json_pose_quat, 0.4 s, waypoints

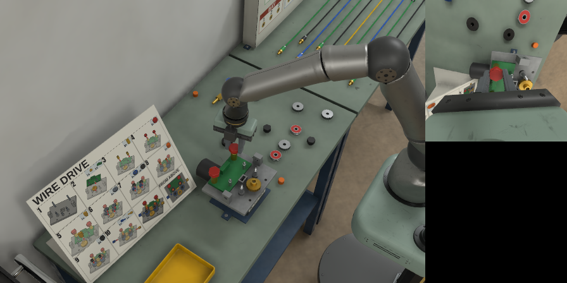R 505 248 148, 0 0 -100, -98 -22 0, 28. Base. Camera 43 991 1249, 37 -51 -78, -82 -58 -1
{"arm": {"position": [0.505, 0.248, 0.148], "rotation": [0.000, 0.781, -0.625, 0.001], "gripper": 0.028}, "base": [0.000, 0.000, 0.000]}

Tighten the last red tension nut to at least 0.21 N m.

{"arm": {"position": [0.505, 0.248, 0.149], "rotation": [0.001, 0.407, -0.914, 0.000], "gripper": 0.000}}
